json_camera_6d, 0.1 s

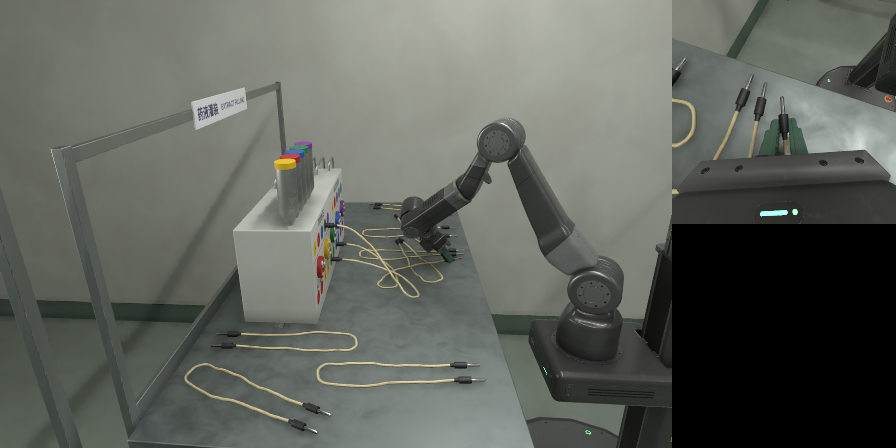R 372 112 1539, 59 67 45, 31 32 -89, 13. Base. Camera 686, -5 -93 -36
{"arm": {"position": [0.372, 0.112, 1.539], "rotation": [0.745, -0.667, 0.018, 0.312, 0.325, -0.893], "gripper": 0.013}, "base": [0.000, 0.000, 0.000]}

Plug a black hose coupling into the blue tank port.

{"arm": {"position": [0.372, 0.106, 1.537], "rotation": [0.756, -0.654, 0.027, 0.312, 0.323, -0.893], "gripper": 0.000}, "base": [0.000, 0.000, 0.000]}
